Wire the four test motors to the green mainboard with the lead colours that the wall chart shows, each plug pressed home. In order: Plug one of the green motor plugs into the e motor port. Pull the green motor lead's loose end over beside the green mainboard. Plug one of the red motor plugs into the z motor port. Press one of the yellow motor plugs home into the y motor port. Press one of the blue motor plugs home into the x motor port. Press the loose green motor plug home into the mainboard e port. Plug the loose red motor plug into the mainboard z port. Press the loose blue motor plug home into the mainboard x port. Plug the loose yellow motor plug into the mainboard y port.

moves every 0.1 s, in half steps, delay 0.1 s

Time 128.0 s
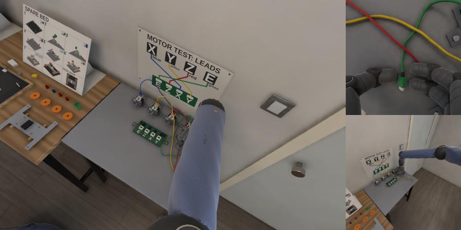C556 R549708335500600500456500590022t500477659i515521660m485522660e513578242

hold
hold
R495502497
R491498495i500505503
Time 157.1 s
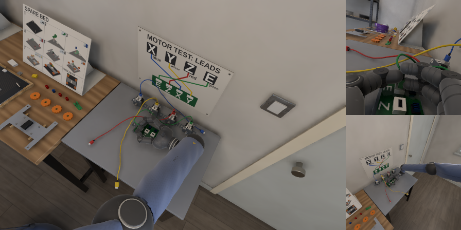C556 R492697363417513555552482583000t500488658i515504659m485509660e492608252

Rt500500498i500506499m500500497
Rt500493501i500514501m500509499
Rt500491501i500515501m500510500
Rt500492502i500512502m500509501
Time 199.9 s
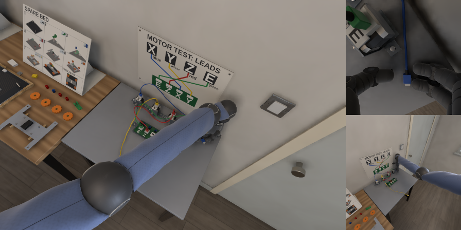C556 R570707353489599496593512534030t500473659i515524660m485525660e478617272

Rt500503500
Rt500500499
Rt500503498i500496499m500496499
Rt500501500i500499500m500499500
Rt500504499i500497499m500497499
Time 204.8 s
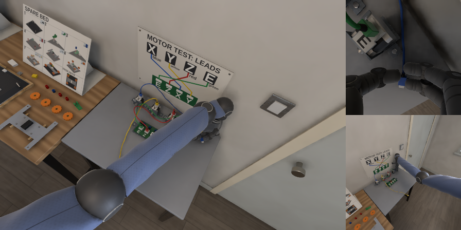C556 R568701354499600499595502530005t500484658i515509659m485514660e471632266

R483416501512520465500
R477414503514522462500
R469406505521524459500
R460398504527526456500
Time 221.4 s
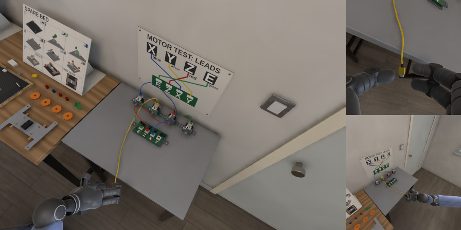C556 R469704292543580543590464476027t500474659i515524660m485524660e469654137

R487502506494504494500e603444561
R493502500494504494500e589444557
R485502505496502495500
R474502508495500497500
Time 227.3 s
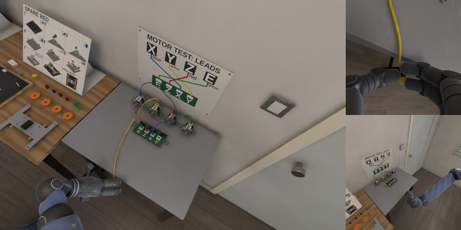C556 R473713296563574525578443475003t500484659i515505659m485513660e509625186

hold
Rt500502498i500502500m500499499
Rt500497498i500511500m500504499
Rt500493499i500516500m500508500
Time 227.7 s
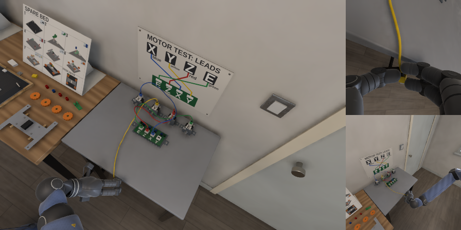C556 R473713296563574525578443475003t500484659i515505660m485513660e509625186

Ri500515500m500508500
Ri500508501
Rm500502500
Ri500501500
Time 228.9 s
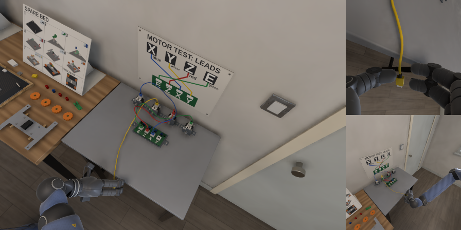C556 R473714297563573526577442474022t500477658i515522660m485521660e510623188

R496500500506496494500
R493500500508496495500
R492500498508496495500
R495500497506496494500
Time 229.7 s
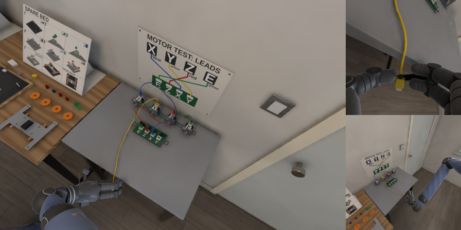C556 R472715297568563538573437473022t500477658i515522660m485521660e518598220

hold
hold
R498498496
hold
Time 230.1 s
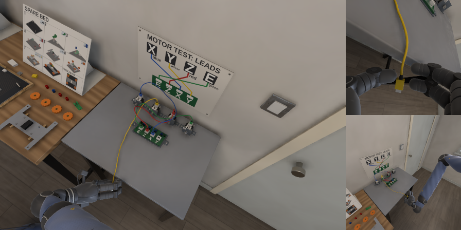C556 R472715297569561540572437472022t500477658i515522660m485521660e518597223

hold
hold
R497498501
hold
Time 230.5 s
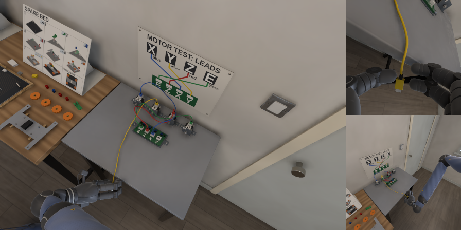C556 R472715297569561539572437472022t500477658i515522660m485521660e518597222

hold
R490496501500504504500
R487494502498508508500
R488494497496510507500
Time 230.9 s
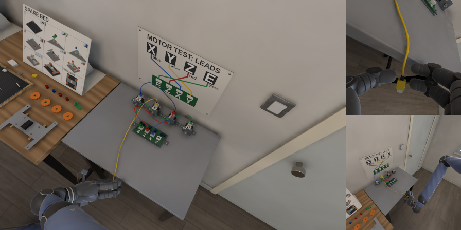C556 R471715297568564537573439470022t500477658i515522660m485521660e517603215

R492494498499510506500
R493496500500506504500
hold
hold
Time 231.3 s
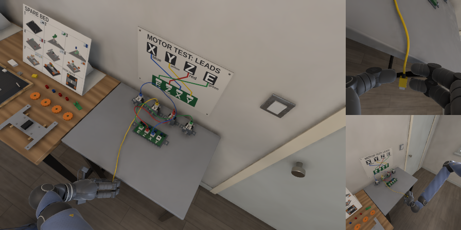C556 R470714297567566532574441468022t500477658i515522660m485521660e515610207

hold
R498496499
hold
R498496496
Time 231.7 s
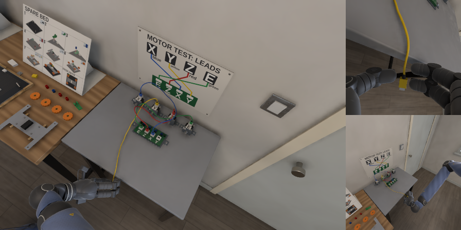C556 R470714297567566533574441468022t500477658i515522660m485521660e516609208

R499496495
hold
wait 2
R497500501
R499504502t500503500i500497500m500498500
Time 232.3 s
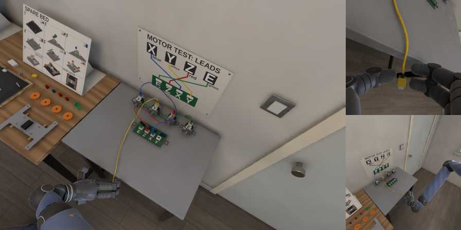C556 R470714297567566533574441468022t500477658i515522660m485521660e516609207

Rt500502500i500499500m500499500
Rt500502500i500498500m500498500
Rm500499500
Rt500499500i500500501m500501500
Rt500501500i500499500m500499500
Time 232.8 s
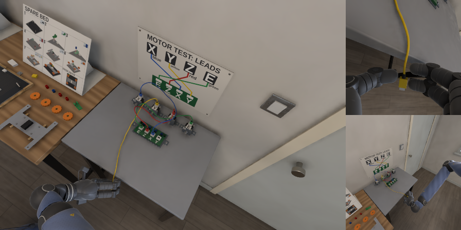C556 R470715297567566533574441468017t500480658i515518660m485519660e516609208

Rt500499500i500499500m500500501
Rt500502500i500498499m500499500
Rt500501500i500499500
Ri500501500
Ri500501500
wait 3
R497498498
Rt500504500i500496500m500496500
Rt500505500i500495500m500495500
Ri500495500m500495500
Rt500499500i500495500m500500501
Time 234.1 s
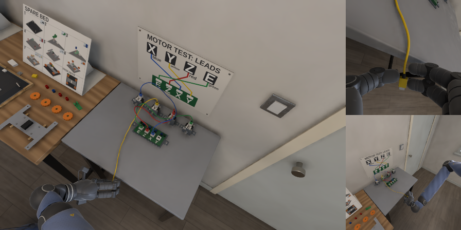C556 R470715297567566533574441468010t500484658i515516660m485516660e516609208

Ri500495500m500501500
Ri500495500
Ri500495500
Ri500495500
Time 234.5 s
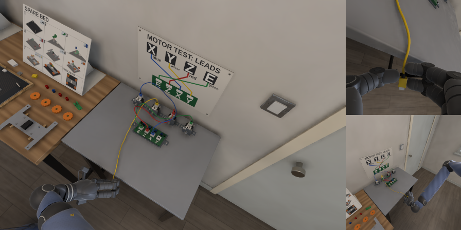C556 R470715297567566533574441468009t500482659i515510660m485517661e516609208

Ri500495500
Ri500494500
Rt500502499i500499499m500498499
Rt500504498i500499498m500496498
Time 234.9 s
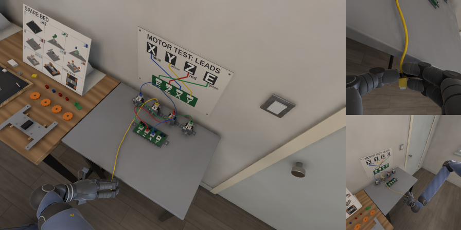C556 R470715297567566533574441468007t500481659i515505661m485517661e516609208

Rt500504499m500497499
hold
hold
R493486496m500497499
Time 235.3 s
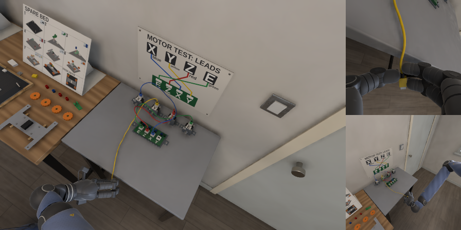C556 R470715297567566533574441468006t500483658i515506660m485516660e516609208

R490476494
R492470498493498503500t500503499i500498499
R497468501490496505500
R504468500489494507500m500496498e481546411
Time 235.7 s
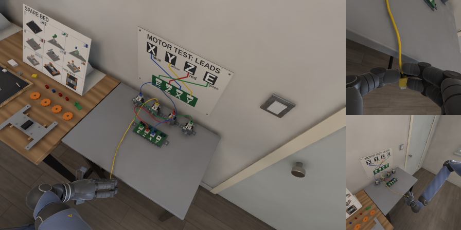C556 R469710297566568531575441470005t500483658i515506660m485516660e515613199

R502472508490494508500t500504498i500497499e475550426
R504480509490494508500m500495498e468556434
R507484507491496506500e465554441
R509484508492496505500t500505498i500496498e463552449
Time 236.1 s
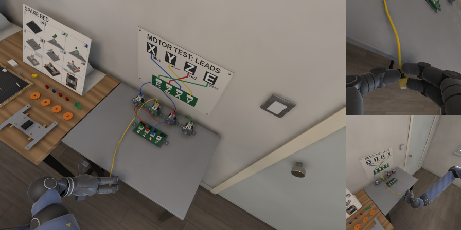C556 R470706298561574528579444477005t500484658i515506660m485516660e510622188

R508484510492496505500m500495498
R509484508492496505500
R513484510490494508500e439572463
R518486513488494512500m500494498
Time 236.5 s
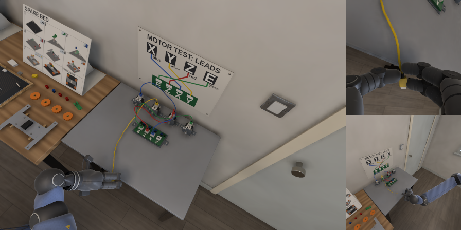C556 R472703300556579524583447483004t500484658i515505660m485516660e501635177

R518488513487496513500
R522486518486496515500
R526486523487496518500
R529490522486496522500
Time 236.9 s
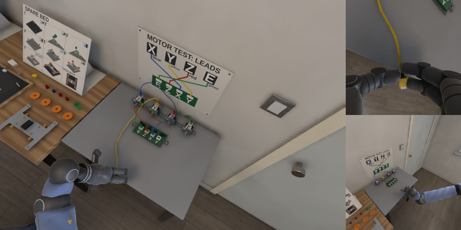C556 R477701302546587518589455491004t500484658i515505660m485516661e482654172

R532494524486496527500
R534498528486496531500
R533504527487498532500
R529508525490498531500
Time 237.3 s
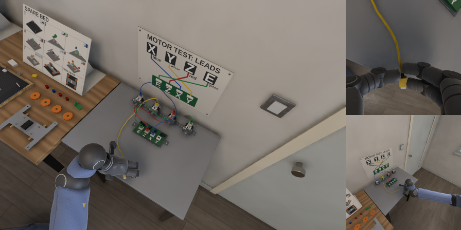C556 R485700308523597509597477499004t500484658i515505660m485516661e456672186

R521510520492498528500e435528575
R512510514495498523500e414534567
R508512510497498517500e404534558
R504512505497498512500e415526551
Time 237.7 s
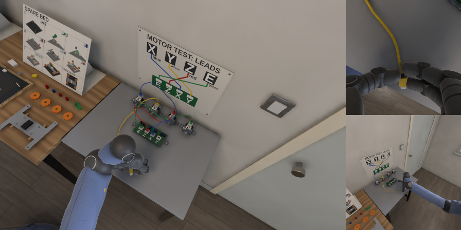C556 R489704311503600504600497501004t500484658i515505660m485516661e439679200

R501508503e444514534
R497502501
hold
hold
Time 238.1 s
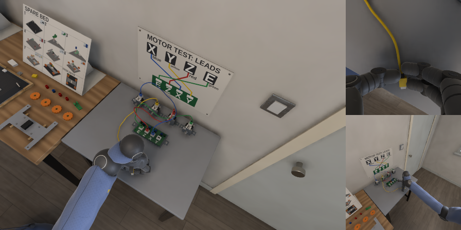C556 R489706312498600503600502502004t500484658i515505660m485516661e431681204

R497496501500500500500
R497496501
hold
R498500499
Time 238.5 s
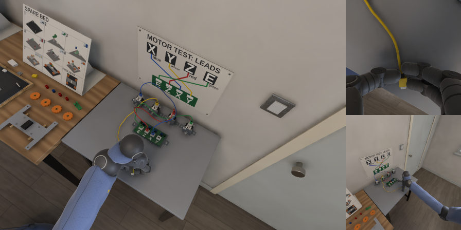C556 R489706312498600503600502502004t500484658i515505660m485516661e432681204

R498504499
R498506499
R498504499
R497504498
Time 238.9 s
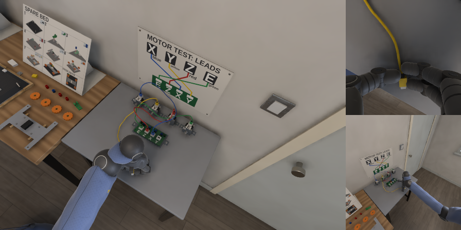C556 R489707312498600503600502502004t500484658i515505660m485516661e431681204

R496504500
R497504501
R498504499
R498496499
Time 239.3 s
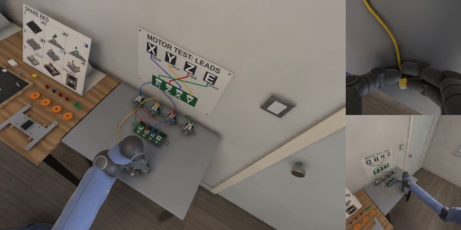C556 R489708312498600503600502502004t500484658i515505660m485516660e430681204

hold
hold
hold
hold
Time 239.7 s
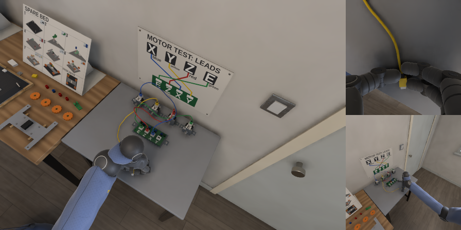C556 R489708312498600503600502502004t500484658i515505660m485516661e430681204

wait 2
Rt500503498i500500499m500497498
Rt500498499i500508500m500501499
Rt500495500i500514500m500504499
Rt500494501i500514501m500504500
Ri500509501m500504500
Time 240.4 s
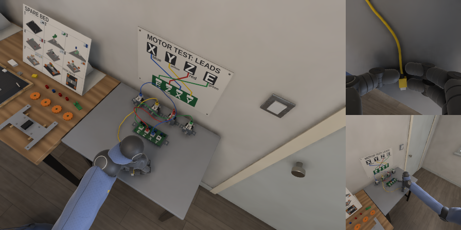C556 R489708312498600503600502502016t500480658i515517660m485519660e430681204

Rt500498500m500502500
Ri500501500
hold
hold
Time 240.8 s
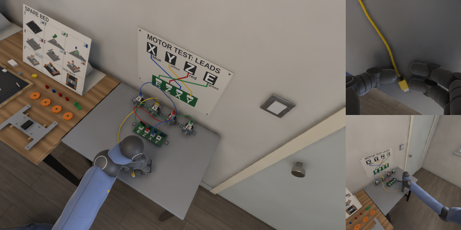C556 R489708312498600503600502502021t500478658i515521661m485521660e430681204

hold
R495496497500486500500
R494494494500470500500
R493494493499462502500
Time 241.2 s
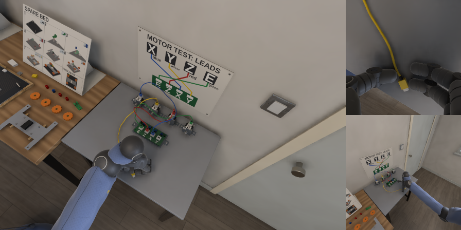C556 R489708311498600503599502512021t500478658i515521661m485521660e429682204

R491496495497462501500
R493496496498464499500
R496496495500466500500
R496498495499468502500
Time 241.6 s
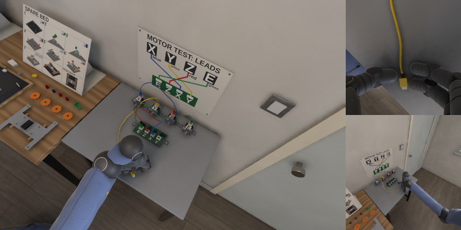C556 R488708310497600501594502535021t500478658i515521661m485521660e427682204

R496498495497472501500e480504514
R498498496498484499500
hold
hold
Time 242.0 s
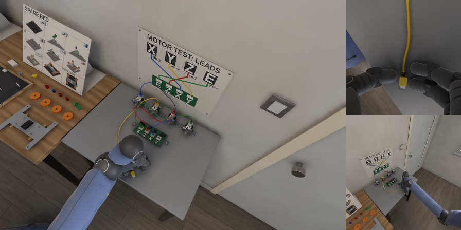C556 R488708310497600499587503550021t500478658i515521661m485521660e424683206

hold
R497498501502500501500
R497500501503500502500
R497498501
Rt500505500i500495500m500496500
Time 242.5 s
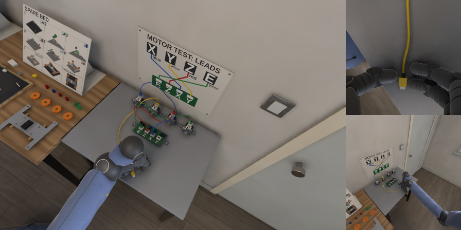C556 R488708310496600501587503550021t500478658i515521660m485521660e422683207

Rm500495500
Rt500505500i500494500m500495500
Rt500503500i500494499m500495500
Rt500503500i500494499m500495500
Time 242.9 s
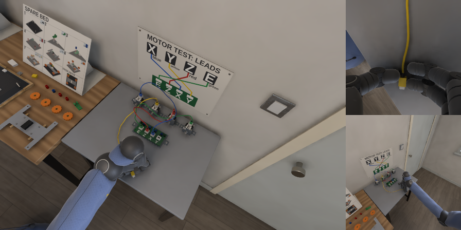C556 R488708310496600501587503550010t500483658i515515661m485516660e422683207

Rt500498500i500495500m500499500
Rt500498500i500495500m500501500
Rt500500499i500501500m500499499
R498500499t500503499i500500499m500497499
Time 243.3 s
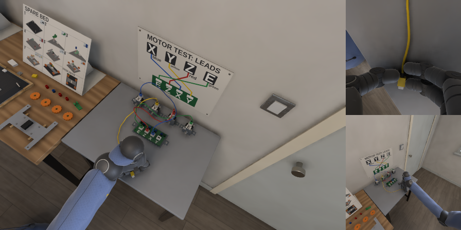C556 R488708310496600501587503550007t500482659i515509660m485515660e422683207

Rt500505498i500499498m500496498
Rt500503499i500499499m500497499
R496496500
hold
